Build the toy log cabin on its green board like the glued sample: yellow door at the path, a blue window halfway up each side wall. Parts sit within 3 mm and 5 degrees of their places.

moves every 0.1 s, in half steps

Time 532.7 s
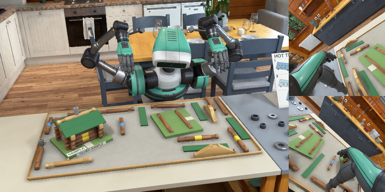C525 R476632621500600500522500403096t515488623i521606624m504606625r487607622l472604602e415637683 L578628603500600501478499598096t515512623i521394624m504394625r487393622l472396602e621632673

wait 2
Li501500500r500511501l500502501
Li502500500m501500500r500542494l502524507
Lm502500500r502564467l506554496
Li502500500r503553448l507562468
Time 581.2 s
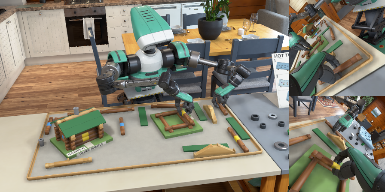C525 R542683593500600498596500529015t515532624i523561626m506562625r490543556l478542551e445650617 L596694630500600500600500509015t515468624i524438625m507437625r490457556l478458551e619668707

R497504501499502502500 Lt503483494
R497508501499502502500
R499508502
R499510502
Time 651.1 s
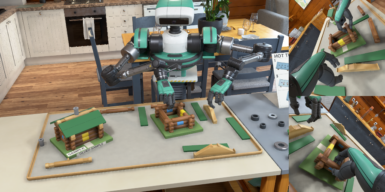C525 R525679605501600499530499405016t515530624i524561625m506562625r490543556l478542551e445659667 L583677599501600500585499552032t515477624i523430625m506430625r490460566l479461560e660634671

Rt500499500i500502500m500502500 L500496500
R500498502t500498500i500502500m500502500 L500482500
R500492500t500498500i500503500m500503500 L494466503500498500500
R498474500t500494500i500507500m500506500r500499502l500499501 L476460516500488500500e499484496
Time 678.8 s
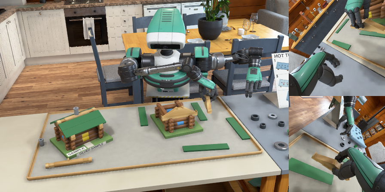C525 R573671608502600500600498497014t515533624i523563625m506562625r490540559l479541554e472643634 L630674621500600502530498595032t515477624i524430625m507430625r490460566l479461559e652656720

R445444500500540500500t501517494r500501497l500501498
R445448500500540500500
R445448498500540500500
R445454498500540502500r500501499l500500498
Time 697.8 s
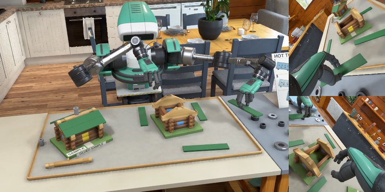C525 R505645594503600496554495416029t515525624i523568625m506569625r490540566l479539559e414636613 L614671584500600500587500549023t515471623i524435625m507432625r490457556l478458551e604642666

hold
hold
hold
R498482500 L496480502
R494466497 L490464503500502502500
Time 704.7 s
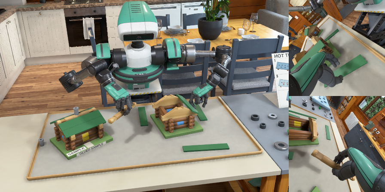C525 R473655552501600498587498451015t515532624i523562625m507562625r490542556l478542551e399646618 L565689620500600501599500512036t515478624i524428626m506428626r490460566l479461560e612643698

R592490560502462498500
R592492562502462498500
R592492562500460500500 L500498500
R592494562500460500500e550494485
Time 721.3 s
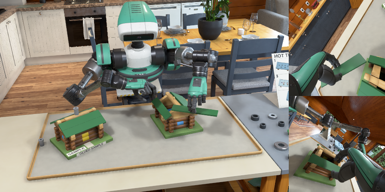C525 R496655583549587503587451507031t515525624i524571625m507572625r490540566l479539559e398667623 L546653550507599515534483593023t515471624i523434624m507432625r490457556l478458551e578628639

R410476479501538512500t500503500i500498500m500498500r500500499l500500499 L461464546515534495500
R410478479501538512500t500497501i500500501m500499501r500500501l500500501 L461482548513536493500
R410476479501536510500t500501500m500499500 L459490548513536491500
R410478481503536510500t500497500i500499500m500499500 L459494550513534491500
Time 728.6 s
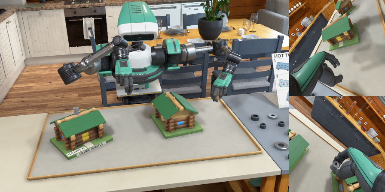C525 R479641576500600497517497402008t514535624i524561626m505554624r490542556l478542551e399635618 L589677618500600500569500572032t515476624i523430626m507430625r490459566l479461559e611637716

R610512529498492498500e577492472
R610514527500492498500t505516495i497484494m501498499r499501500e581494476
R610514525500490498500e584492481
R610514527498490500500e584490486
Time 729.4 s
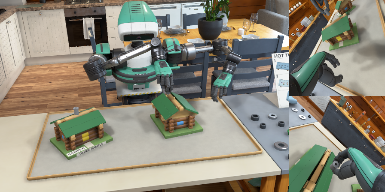C525 R524647587501600496529496404008t515534624i525561626m506554624r489543556l478542551e433628612 L589677618500600500569500572032t515476624i523430626m507430625r490459566l479461559e611637716

R555520514498496498500e531474507
R531524507t503516494i496484493m500499499e520498502
R512516503500498498500
R502506500
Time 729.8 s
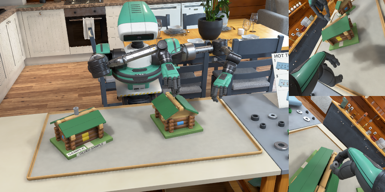C525 R530651589502600496530496405008t515534624i523561626m506554623r489543556l478542551e438626613 L589677618500600500569500572032t515476624i523430626m507430625r490459566l479461559e611637716

hold
hold
Ri498484494m500500501
hold
R498502502
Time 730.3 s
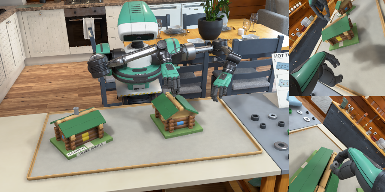C525 R530651589502600496531496405008t515534624i524561626m506554624r489543556l478542551e438626613 L589677618500600500569500572032t515476624i523430626m507430625r490459566l479461559e611637716

R494506503500500498500
R494508503
R496510502500500498500
R498512502
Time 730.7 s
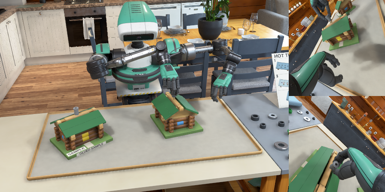C525 R529652589503600496531495405008t515535624i525561626m506555624r489543556l478542551e437627612 L589677618500600500569500572032t515476624i523430626m507430625r490459566l479461559e611637716

R500514500
R500512500
R500512500
R500508500
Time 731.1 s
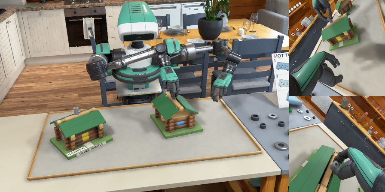C525 R529655589503600496530495405008t515535624i525561626m506555624r489543556l478542551e436629612 L589677618500600500569500572032t515476624i523430626m507430625r490459566l479461559e611637716

R500504500
hold
hold
Rt502508498i498491498
Rt501500500i500499500
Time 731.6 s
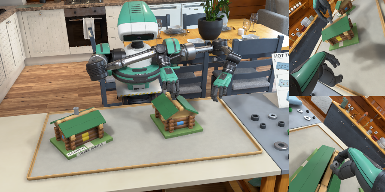C525 R529656589504600496530495405008t515535624i525561626m506555624r489543556l478542551e436629612 L589677618500600500569500572032t515476624i523430626m507430625r490459566l479461559e611637716

Rt500499500i500501500m500501500
Rt500499500i500502500m500502500
R500498500t500498499i500502499m500504500
R500490502i500503499m500504500
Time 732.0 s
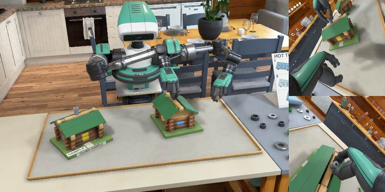C525 R529656589503600496531495405012t514532624i525563626m506556624r489543556l478542551e436629612 L589677618500600500569500572032t515476624i523430626m507430625r490459566l479461559e611637716

R500474502t500491500i499507499m500512501r500498503l500499503
R496460502t500492501m500511501r501497504
R477448506t500494501i499504500r500498506l501498506
R456444514r500500504l501499503
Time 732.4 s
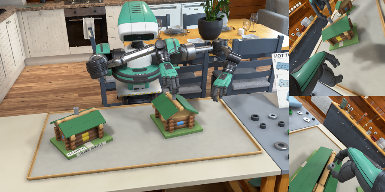C525 R527649590503600496531495405029t514524624i524569625m506568625r490540560l478540554e435626612 L589677618500600500569500572032t515476624i523430626m507430625r490459566l479461559e611637716

R429448521t501494500i500505500m500507500r500500503e441476504
R409460527t501489500i500511500m500512500r500500502l500500502
R398470530t500486500i500514500m500515500r500500502
R398480530r500500502
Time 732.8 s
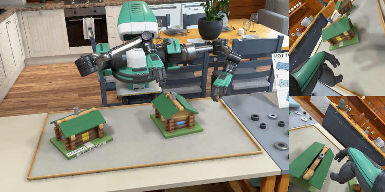C525 R510640595504600495531494405049t515515624i524579625m506579625r490540564l478540557e421624613 L589677618500600500569500572032t515476624i523430626m507430625r490459566l479461559e611637716

R407486527t500494500r500500502l500500502e409490521
R419494522e419484526
R444506516
R467514511r500500501
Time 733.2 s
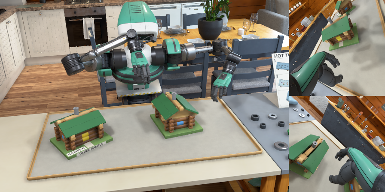C525 R494639599504600495530494405060t515509624i524584625m506584625r490540565l478540559e405623617 L589677618500600500569500572032t515476624i523430626m507430625r490459566l479461559e611637716

R485514505l501499501
L500500500
hold
hold
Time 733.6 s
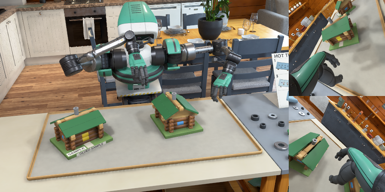C525 R492641600503600496531495405060t515509624i524584625m506584625r490540566l479539560e403624618 L589677618500600500569500572032t515476624i523430626m507430625r490459566l479461559e611637716

hold
hold
hold
hold
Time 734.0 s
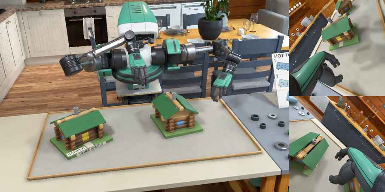C525 R492641600503600496531495405060t515509624i524584625m506584625r490540566l479539560e403624618 L589677618500600500569500572032t515476624i523430626m507430625r490459566l479461559e611637716

hold
hold
hold
hold
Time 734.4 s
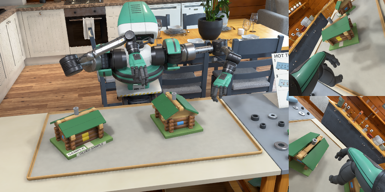C525 R492641600503600496531495405060t515509624i524584625m506584625r490540566l479539560e403624618 L589677618500600500569500572032t515476624i523430626m507430625r490459566l479461559e611637716

done
